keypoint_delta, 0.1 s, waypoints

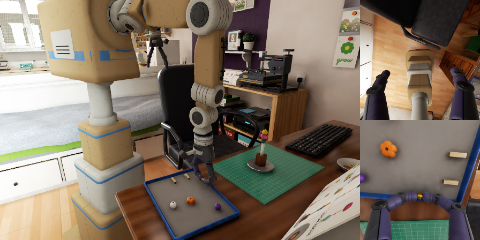R 68 435 616, 0 100 0, -47 0 88, 8, tips 0 -13 129, 0 12 130. L -127 102 1208, 0 100 0, 75 0 -67, 126, tips 0 75 146, 0 -74 147. Base. Camera 451, -1 33 94, 100 2 0

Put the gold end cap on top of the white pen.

R520469510500500509501500491t500504498i500492496 L499500500501499499501500499 B500500500
